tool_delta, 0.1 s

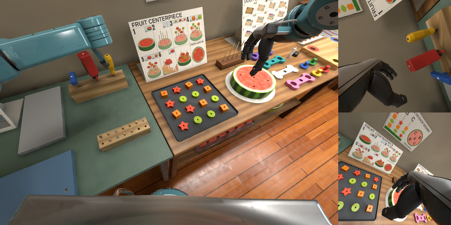R 246 263 358, 0 100 0, 2 0 100, 58, tips 16 10 124, 22 84 125, 4 83 125. L -366 277 491, -91 40 3, -3 0 -100, 57, tips 15 -11 124, 21 -83 125, 4 -83 125. Base. Camera 1366, 0 83 56, 100 0 0

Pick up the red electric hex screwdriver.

R500500500500500500499t500499500i500500501m500500500 L494483520501480500501t500500500i500500500m500500500
